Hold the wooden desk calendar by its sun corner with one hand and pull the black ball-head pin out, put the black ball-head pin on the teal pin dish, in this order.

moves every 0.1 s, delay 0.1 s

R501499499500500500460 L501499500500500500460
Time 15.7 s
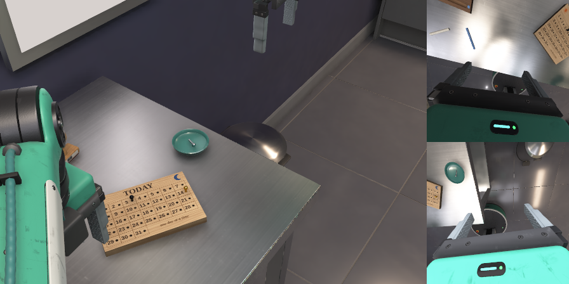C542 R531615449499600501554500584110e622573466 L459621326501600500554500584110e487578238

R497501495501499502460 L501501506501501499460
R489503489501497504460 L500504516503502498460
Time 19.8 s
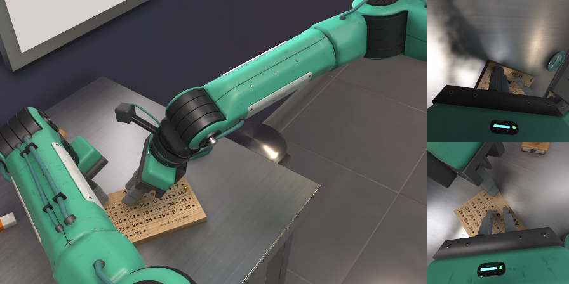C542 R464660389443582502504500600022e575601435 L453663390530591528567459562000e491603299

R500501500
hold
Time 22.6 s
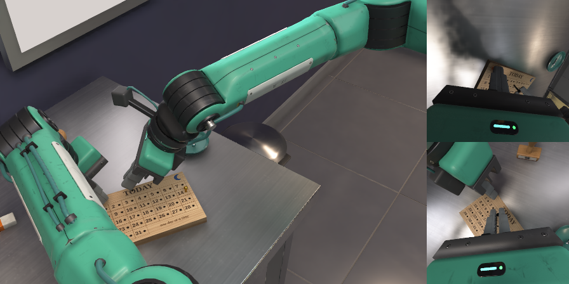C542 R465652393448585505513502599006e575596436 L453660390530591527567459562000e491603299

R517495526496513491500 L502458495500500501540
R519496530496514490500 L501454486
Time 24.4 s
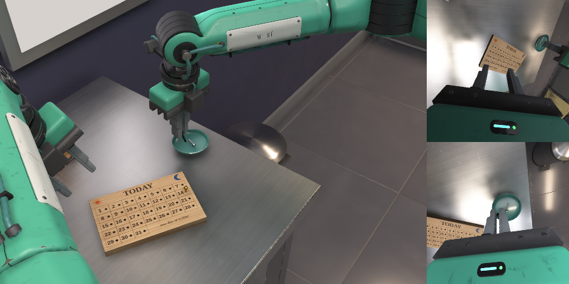C542 R485655426494600506567500574006e580594442 L451634375530592527567460562040e484591281

hold
hold
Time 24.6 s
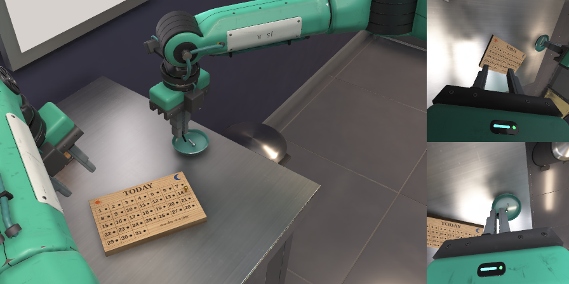C542 R485655426494600506567500574006e581594442 L451634375530592527567460562040e484591281

hold
R501505500
R501510500
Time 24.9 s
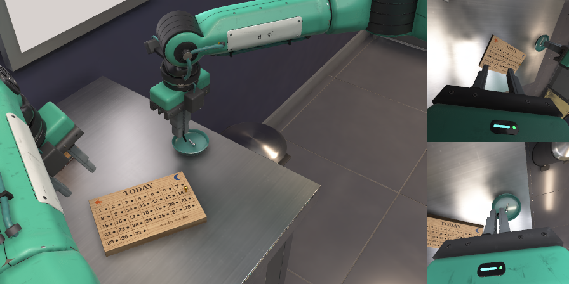C542 R485655426494600506567500574006e580594442 L451634375530592527567460562040e484591281

R501512500
R501509500
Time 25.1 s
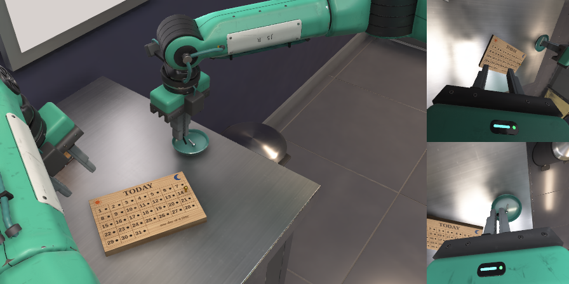C542 R485658426494600506567500574006e580595441 L451634375530592527567460562040e484591281

R501506500
R502504500
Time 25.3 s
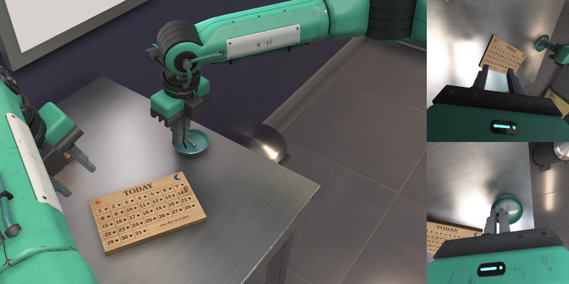C542 R485660426494600506567500574006e580596441 L451634375530592527567460562040e484591281

R502502499
hold
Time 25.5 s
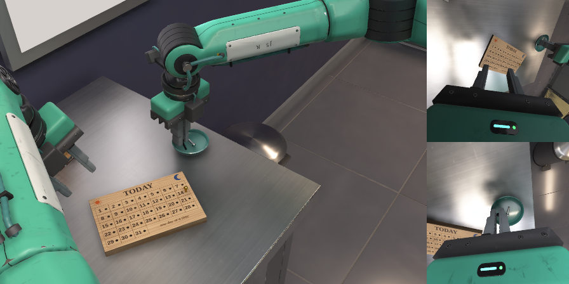C542 R485661426494600506567500574006e580597441 L451634375530592527567460562040e484591281

hold
R501499500
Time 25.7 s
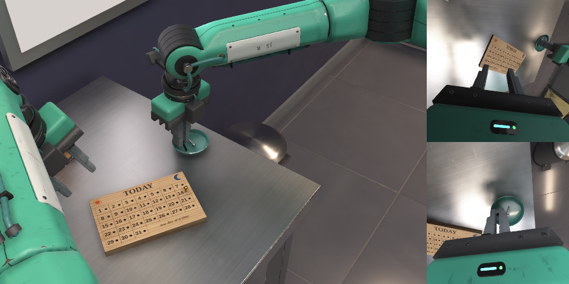C542 R485661426494600506567500574006e580597441 L451634375530592527567460562040e484591281

R501499500500500500510
R501499500500500500507
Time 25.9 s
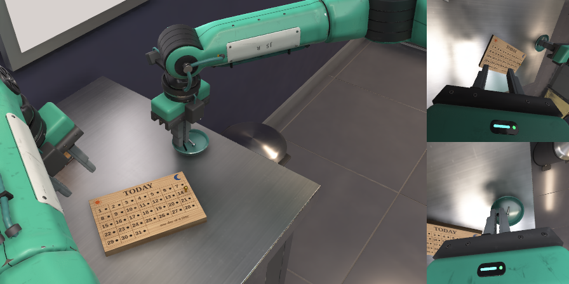C542 R485661426494600506567500574016e580597441 L451634375530592527567460562040e484591281

R501498500
R501491500
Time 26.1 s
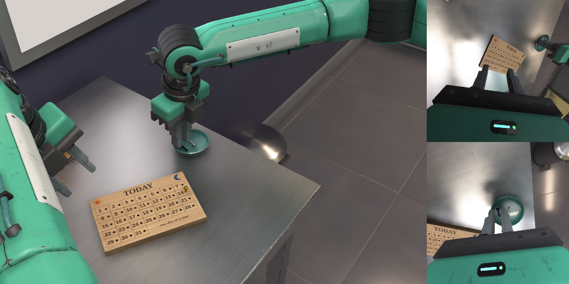C542 R485661426494600506567499574013e580597441 L451634375530592527567460562040e484591281

R502481499
R502470500
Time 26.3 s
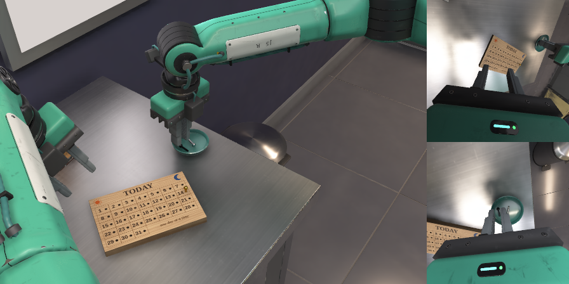C542 R485658426494600506567500574013e580595441 L451634375530592527567460562040e484591281

R503460500500500501527
R508455501
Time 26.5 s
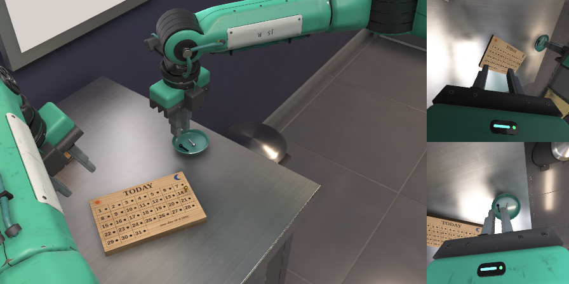C542 R485650426493600506567500574021e581591443 L451634375530592527567460562040e484591281

R514455502
R517462504
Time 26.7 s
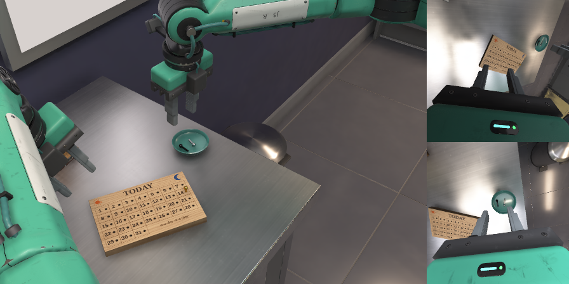C542 R488640427493600506567500574040e584586445 L451634375530592527567460562040e484591281

R516472503
R510485502
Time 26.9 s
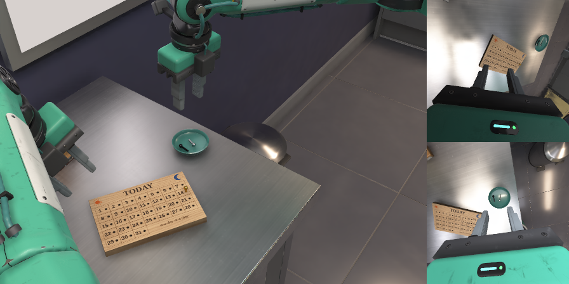C542 R491634428493600507567500574040e586583447 L451634375530592527567460562040e484591281

R504494500
hold
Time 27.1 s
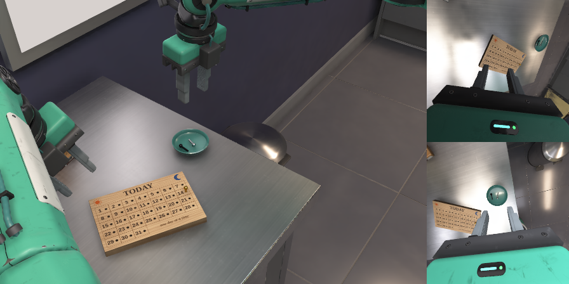C542 R492633428493600506567500574040e587583448 L451634375530592527567460562040e485591281

hold
R501499500
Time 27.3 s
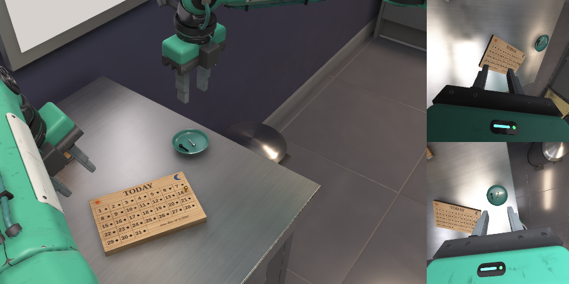C542 R492633428493600506567500574040e587582448 L451634375530592527567460562040e485591281

hold
hold
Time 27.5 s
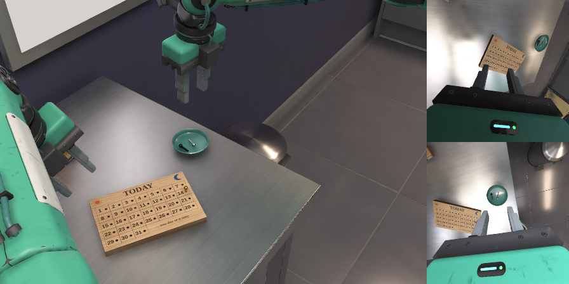C542 R492633428493600506567500574040e587582448 L451634375530592527567460562040e484591281

hold
hold
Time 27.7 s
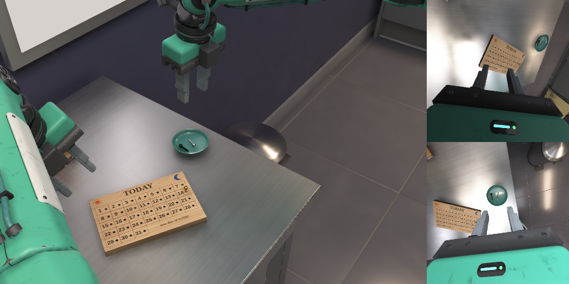C542 R492633428493600506567500574040e587582448 L451634375530592527567460562040e484591281

hold
hold
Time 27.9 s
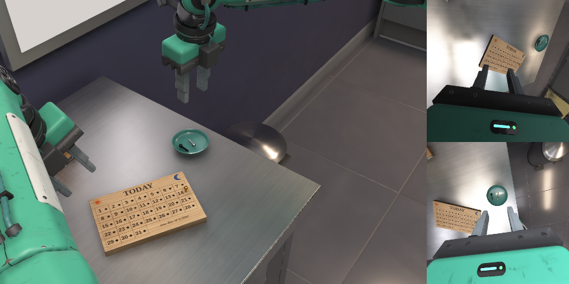C542 R492633428493600506567500574040e587582448 L451634375530592527567460562040e484591281

done
